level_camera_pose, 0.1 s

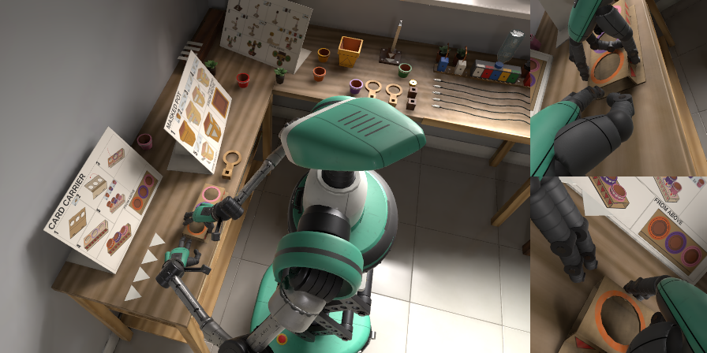R -227 1369 694, -6 100 3, -95 -7 30, 78, tips 17 24 127, 22 118 119, 4 117 124, -11 40 106, -21 39 60. L -271 1355 535, -1 100 -5, 7 -5 -100, 45, tips 52 -87 76, 27 -140 101, 4 -153 102, -10 -38 59, -21 -38 55. Base. Camera 2153, 0 83 56, 100 0 0
R443842423494600503405493530078t500500500i500500500m500500500r500500500l500500500 L432839384499600495507495400045t500500500i500500500m500500500r500500500l500500500 B500500500

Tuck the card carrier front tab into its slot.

R442844424494600504405493530063t500510499i500494503m501494502r500499500 L432837383500600495507495400045l501501500
